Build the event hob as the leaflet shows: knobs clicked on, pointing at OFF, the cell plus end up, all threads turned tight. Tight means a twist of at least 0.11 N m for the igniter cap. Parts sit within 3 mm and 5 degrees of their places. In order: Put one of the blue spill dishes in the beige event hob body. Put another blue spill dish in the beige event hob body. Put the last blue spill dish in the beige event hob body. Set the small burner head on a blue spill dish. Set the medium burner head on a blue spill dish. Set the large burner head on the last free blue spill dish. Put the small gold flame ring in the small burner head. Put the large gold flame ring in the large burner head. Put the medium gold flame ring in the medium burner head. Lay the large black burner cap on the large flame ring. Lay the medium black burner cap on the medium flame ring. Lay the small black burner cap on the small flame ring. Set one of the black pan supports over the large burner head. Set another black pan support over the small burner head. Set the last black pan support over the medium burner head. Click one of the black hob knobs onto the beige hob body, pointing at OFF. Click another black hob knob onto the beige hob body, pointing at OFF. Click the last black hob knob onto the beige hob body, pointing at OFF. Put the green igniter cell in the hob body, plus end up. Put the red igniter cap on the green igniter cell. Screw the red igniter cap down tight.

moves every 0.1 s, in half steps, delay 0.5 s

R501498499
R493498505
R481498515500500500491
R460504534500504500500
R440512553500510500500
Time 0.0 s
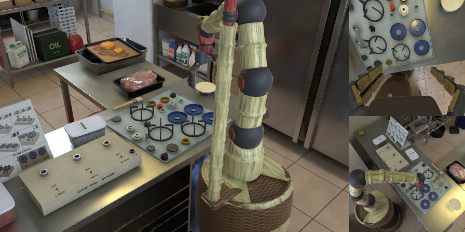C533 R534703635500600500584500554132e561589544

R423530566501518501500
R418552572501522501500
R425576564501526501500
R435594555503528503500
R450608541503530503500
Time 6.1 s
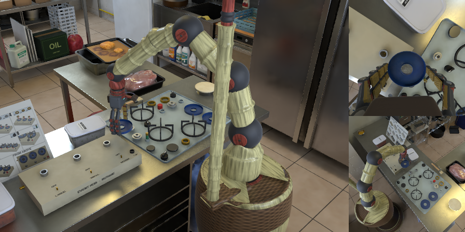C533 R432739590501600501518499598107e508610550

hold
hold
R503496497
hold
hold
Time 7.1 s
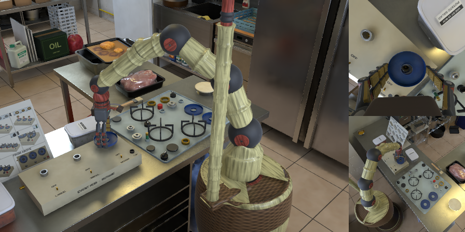C533 R420746579500600500507500600107e501615548

hold
R504494501
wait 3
R503496497
R505496494
R509496492
R509498492
R507502495
R504508498
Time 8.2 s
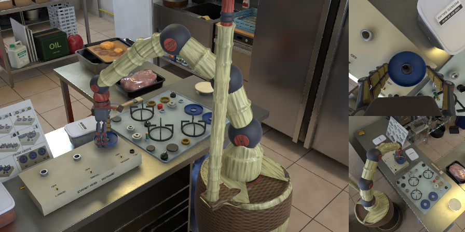C533 R420745579500600500507500600107e501614548

R501510501
R501508501
R501506499
R504508498
R503496500
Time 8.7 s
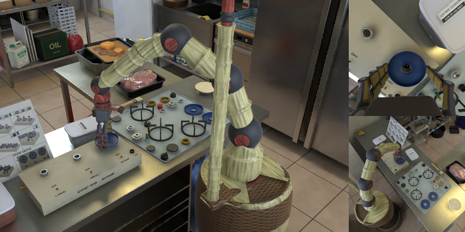C533 R421747578500600500507500600107e502614548

R504496498
hold
hold
hold
hold
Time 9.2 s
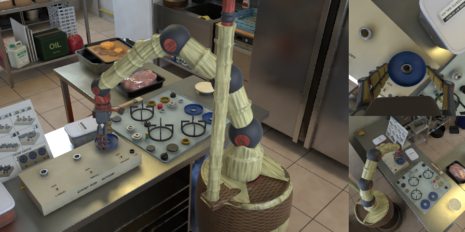C533 R421748578499600500507500600107e501615548

hold
hold
hold
R503494500
R503492500
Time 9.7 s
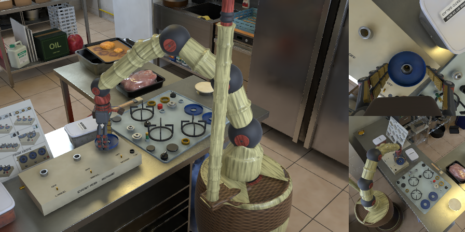C533 R421748578500600500507500600107e501615548

hold
R501492499
R501496499
R501500499
R501506499
R503506500
R503506500
R504504498
R504506498
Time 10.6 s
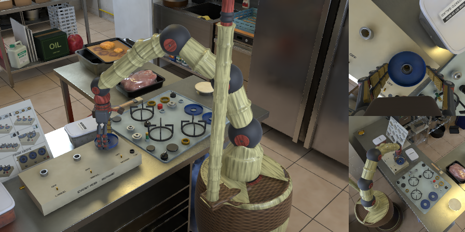C533 R421747578500600500507500600107e501615548

R503506500
R503506500
R503506500
hold
R504500498
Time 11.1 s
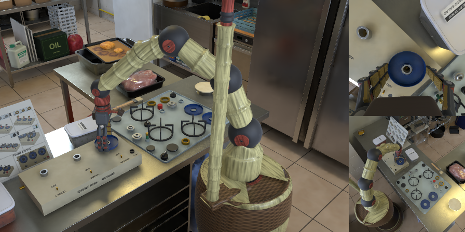C533 R421750578500600500507500600107e500616548

R503496500
hold
hold
hold
hold
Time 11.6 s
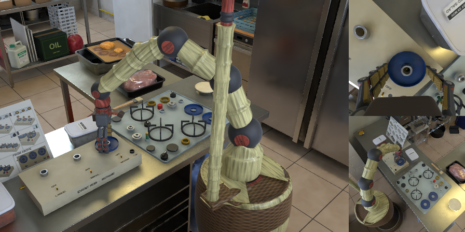C533 R421752578500600500507500600107e499617549

hold
R504496498500500500512
hold
hold
R501494499
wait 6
R506480500
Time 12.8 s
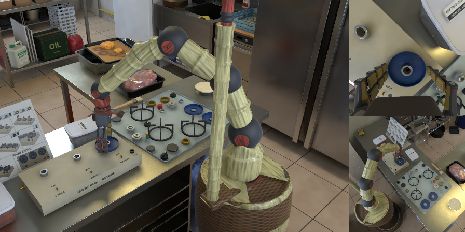C533 R421751578500600500507500600120e499617549

R509462502500500500504
R522448517500504500500
R542450537500510500500
R569456564500518500500
R587464582500526500500
R601472592500532500500
R602480596501536499500
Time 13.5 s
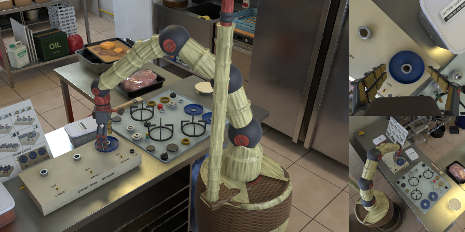C533 R422746579500600500508500600119e502614548

R602486596501540499500
R604490594501544499500
R604492594501546499500
R605492596500546497500
R604494597500548497500
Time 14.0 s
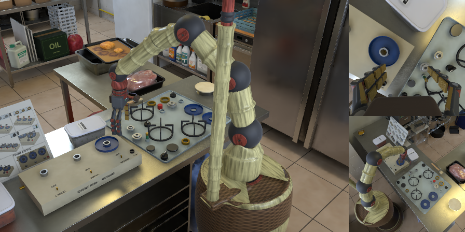C533 R443738599499600500530501595123e517607554

R604496597501550499500
R604500597503552497500
R605500596503550497500
R604502597501550499500
R604506597501548499500
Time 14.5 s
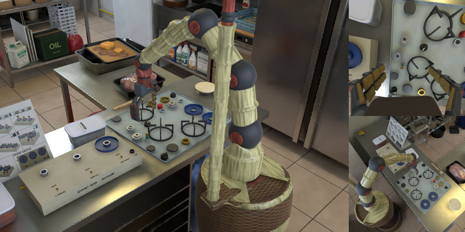C533 R468737623499600499565501576123e528605563

R604510597501548499500
R604516594501546499500
R604522594501542499500
R601532592503540497500
R595544589503536497500
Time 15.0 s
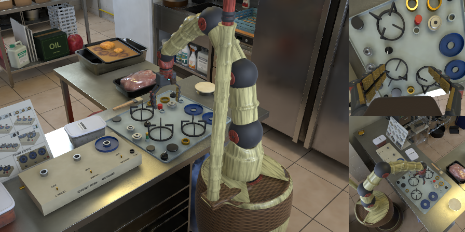C533 R493737648499600499591501541123e537607574

R586558581503532497500
R566568561503524500500
R543570538503516500500
R519556517
R506538505
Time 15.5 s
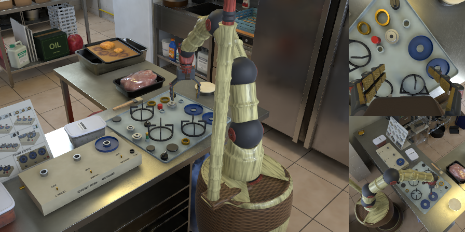C533 R517744671500600499600500506123e545615590

R499518499
R498506496501500499500
hold
hold
hold
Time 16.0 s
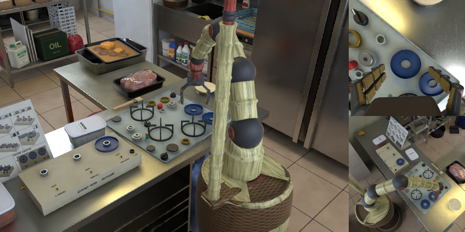C533 R528760682499600499600500493123e548625601

hold
hold
R498496496
hold
R498496496
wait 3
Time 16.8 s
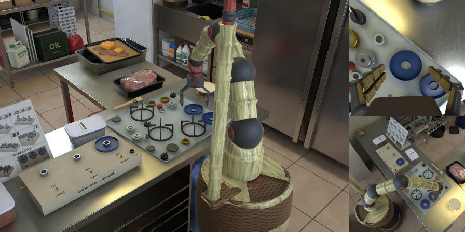C533 R527761681500600500600500493123e548626601

R496506499
R493514502
R493526502
R497530500500500500477
R500526497
R500514497
R500504497
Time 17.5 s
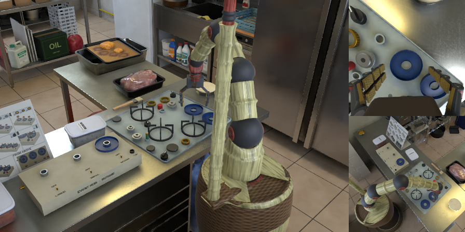C533 R526762681500600500600500493123e547627602

R500500497
hold
hold
hold
R497480497
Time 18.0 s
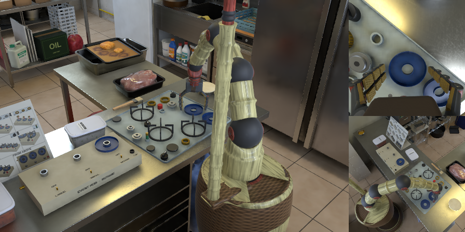C533 R526768682500600500600500493118e547630604

R494458492
R480426480501494501500
R461406460501486501500
R437406436500480500500
R417422419499476499500
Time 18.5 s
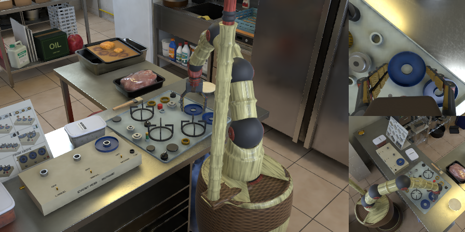C533 R526768682500600499600500493109e547630604

R405442408499472499500
R401454407499470499500
R399466403497468500500
R399472403497466500500
R398478401499462501500
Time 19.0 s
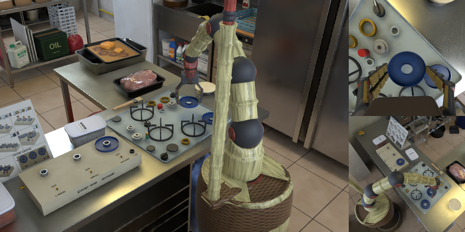C533 R515748671500600501600500505109e544616590

R398480401499462501500
R396486400499460501500
R399490400497460500500
R398492401497458500500
R398494401497458503500
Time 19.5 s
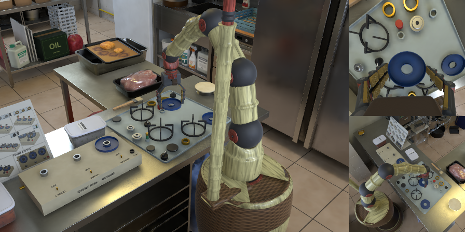C533 R489740647501600501594499533109e535608574

R398496401497458503500
R398496401499458501500
R398498401499458501500
R398498401499460501500
R398500401499462501500
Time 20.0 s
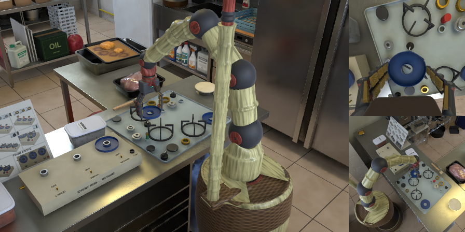C533 R463738622501600501577499564109e525606563

R396498403499462501500
R398500401499462501500
R398502401497464503500
R399504400499468501500
R398506401499470501500
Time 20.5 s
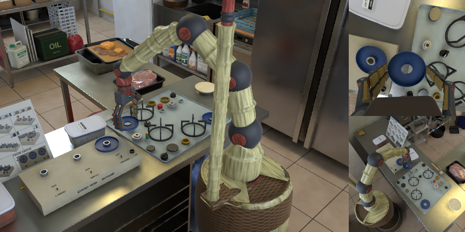C533 R438738597501600501550499587109e513609554

R399508403499472501500
R404512407497476503500
R417514419499480501500
R435518435499486501500
R459518459
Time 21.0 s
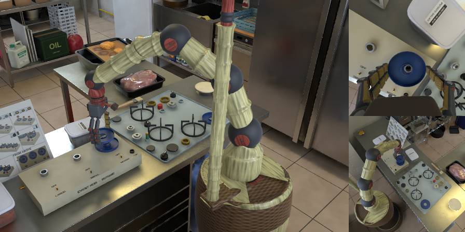C533 R412740572501600501523499597109e498616545

R479518479
R495512493
hold
hold
hold
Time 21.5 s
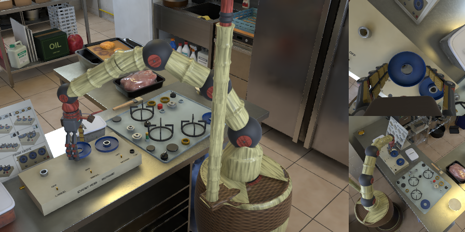C533 R392744554501600500508499600109e485626538

hold
hold
hold
R506494500
hold
hold
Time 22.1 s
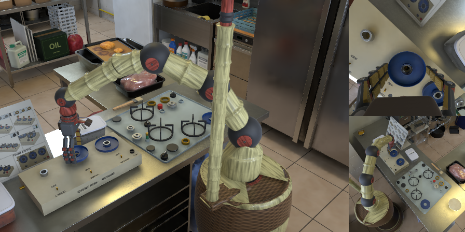C533 R391746553500600500508500600109e484627537

R504496501
hold
hold
hold
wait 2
R505496497
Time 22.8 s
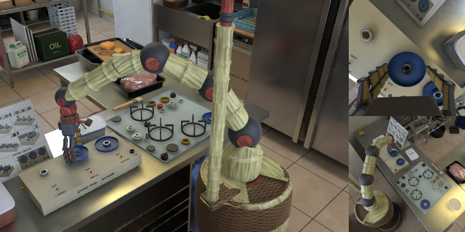C533 R392746553500600500508500600109e484627538

R507500495
R508502494
R505504497
R504504498
R503506500
R503506500
R503506500
R503506500
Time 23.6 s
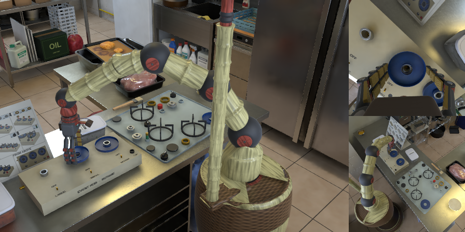C533 R393747552500600500508500600109e484627537

R503506500
R503506500
R504506498
hold
R504500498
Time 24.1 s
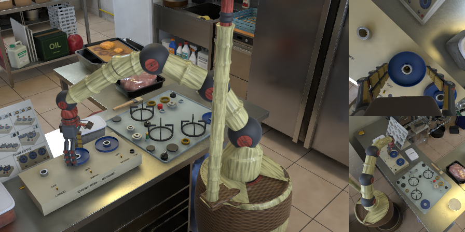C533 R392750553500600500508500600109e483628537

hold
hold
R503496500
hold
hold
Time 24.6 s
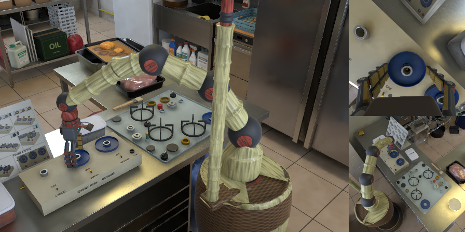C533 R392752553500600500508500600109e483629538

hold
hold
hold
hold
hold
R503496500500500500510
R504498498
R504500498
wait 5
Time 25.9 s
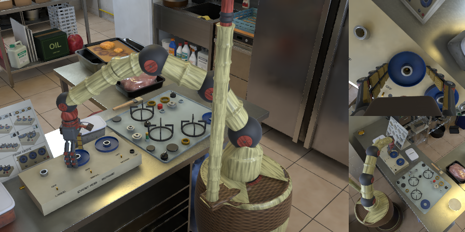C533 R392752553500600500508500600112e483629538

R503480500
R506464502501500501504
R523450513501502501500
R550452528500506500500
R577456549499512501500
R600466565500518500500
R614474574499524499500
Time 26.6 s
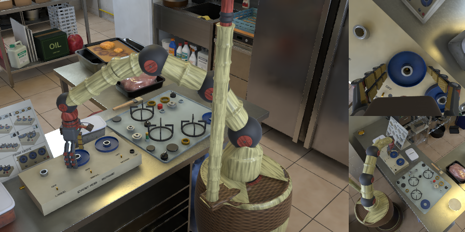C533 R392750553500600500508500600119e484627537

R615478575499526499500
R618486575501528499500
R618488575501530499500
R618490575501534499500
R617490576500536497500
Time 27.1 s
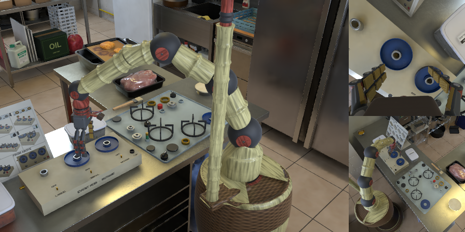C533 R409741563499600500517500598123e499615542

R619494576500536497500
R619494576500538497500
R619494576501538499500
R618494575503540497500
R618496575503540497500
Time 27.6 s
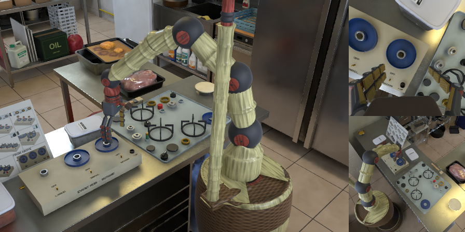C533 R437738583498600500543501590123e517605548

R618498578501540499500
R618500578501540499500
R618500578500540497500
R618500578501538496500
R618504578501538496500
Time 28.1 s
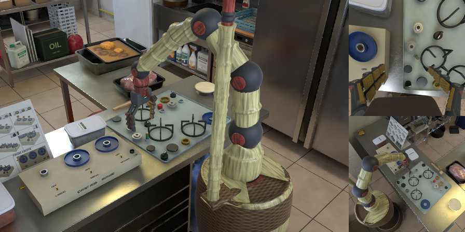C533 R466737602499600500570501571123e532601552

R619508576503538497500
R619510576501536499500
R619512576501534499500
R618516578501534499500
R615522578503532497500
